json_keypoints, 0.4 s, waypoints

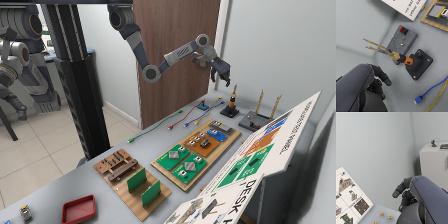R 441 -380 271, 80 6 -60, 19 -97 15, 46, tips 15 4 123, 15 87 121, 6 43 75, -10 40 66, -21 39 60. L 520 493 127, 3 34 -94, -100 10 1, 46, tips 15 -4 123, 15 -87 121, 6 -43 74, -10 -40 66, -21 -39 60. Base. Camera 913 -362 491, -57 63 -53, 74 68 1
{"right": {"points": [345.9, -387.7, 342.7, 435.2, -348.5, 265.5, 447.7, -412.5, 275.6], "thumb": [15.3, 4.1, 122.5], "index": [15.4, 86.8, 120.9], "middle": [5.8, 43.4, 74.9], "ring": [-9.6, 40.1, 66.4], "little": [-21.3, 38.9, 60.0]}, "left": {"points": [517.1, 451.8, 239.9, 487.6, 495.9, 127.3, 553.3, 489.3, 126.9], "thumb": [15.3, -4.1, 122.5], "index": [15.4, -86.8, 120.9], "middle": [6.1, -43.3, 74.0], "ring": [-9.6, -40.0, 66.4], "little": [-21.2, -39.0, 60.0]}, "base": [0.0, 0.0, 0.000]}

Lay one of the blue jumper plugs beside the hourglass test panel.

{"right": {"points": [392.5, -312.6, 307.0, 460.8, -262.3, 219.9, 482.6, -292.9, 227.8], "thumb": [16.7, 25.7, 106.2], "index": [16.7, 67.8, 107.5], "middle": [5.8, 43.6, 75.2], "ring": [-9.7, 40.2, 66.3], "little": [-21.1, 38.9, 60.1]}, "left": {"points": [537.4, 480.9, 161.2, 525.3, 524.6, 48.4, 563.3, 518.9, 48.7], "thumb": [16.7, -25.6, 106.2], "index": [16.6, -68.0, 107.5], "middle": [6.0, -43.3, 73.9], "ring": [-9.7, -40.1, 66.2], "little": [-21.1, -38.9, 60.1]}, "base": [-0.1, 0.2, 0.000]}
